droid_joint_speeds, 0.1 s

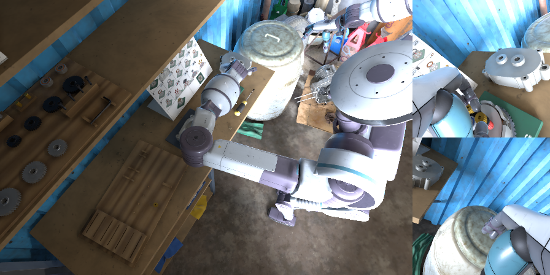R joints 63 140 -78 133 66 -11 48, 299 -653 151, 0 0 -100, 94 -35 0, 119, tips 21 -14 152, 30 130 154, 6 130 155. L joints 117 12 -100 103 54 -59 64, 651 -245 94, 0 0 -100, -77 64 -1, 11, tips 26 -37 133, 26 -80 135, 9 -55 82. Torso joints 447. Base. Camera 324 556 1185, 23 -37 -90, -89 -44 -5

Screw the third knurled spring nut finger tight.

[0.00, 0.00, 0.00, 0.00, 0.00, 0.00, 0.00, 0.00, 0.000, 0.000, 0.000, 0.000, 0.000, 0.000, 0.000, 0.000, 0.000, 0.02, 0.00, 0.02, 0.01, 0.03, -0.02, -0.01, 0.92, 0.000, 0.000, 0.000, 0.000, 0.000, 0.000, 0.000, 0.000, 0.014, 0.000, 0.000, 0.000, 0.00]
